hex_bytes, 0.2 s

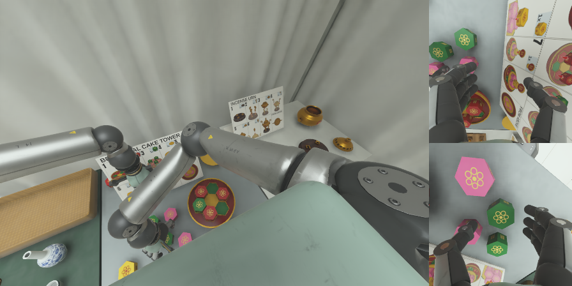R -210 721 53, -1 100 1, -49 1 -87, 83, tips 0 -51 145, 23 49 147, 0 49 146, -23 49 147. L -290 613 243, -1 100 0, -41 0 91, 84, tips 0 52 145, 23 -49 147, 0 -50 147, -23 -49 147. Base. Camera 788, 0 79 61, 100 0 0

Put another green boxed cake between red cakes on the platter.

80880E8858008008007F18008538008007A38008007A28008007B080080080080080080080053A800800800800800800800800800800800800800800800
